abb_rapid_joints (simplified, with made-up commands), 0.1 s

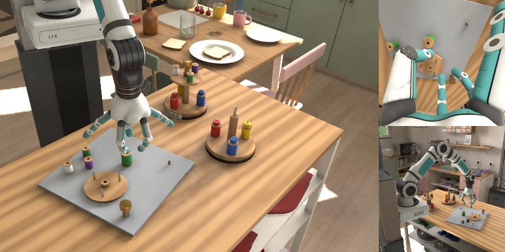R joints -3 41 95 0 45 15, 634 30 132, 0 0 -100, 98 -22 0, 53, tips 0 -40 147, 113 -37 129, 18 25 147, -18 25 147, -113 -37 129. Torso joints 724. Base. Camera 1370 -234 754, -69 41 -59, 48 88 5
MoveAbsJ [-2.8,40.7,94.5,0.4,44.5,15.1], v10, fine, tool0;
g_MoveTo 52.5;
Set_thumb [0.0,-40.3,146.6];
Set_index [112.9,-36.6,128.8];
Set_middle [18.4,25.2,146.8];
Set_ring [-18.4,25.4,146.7];
Set_little [-112.6,-36.7,128.9];
Set_torso [724.3];
Set_base [0.0,0.0,0.0];

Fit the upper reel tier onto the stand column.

MoveAbsJ [1.5,43.0,92.8,-0.3,43.9,18.2], v300, fine, tool0;
g_MoveTo 40.4;
Set_thumb [0.0,-29.3,146.7];
Set_index [113.0,-36.5,128.7];
Set_middle [16.0,22.1,146.7];
Set_ring [-16.0,22.3,146.6];
Set_little [-112.7,-36.8,128.8];
Set_base [-0.1,-0.2,0.0];
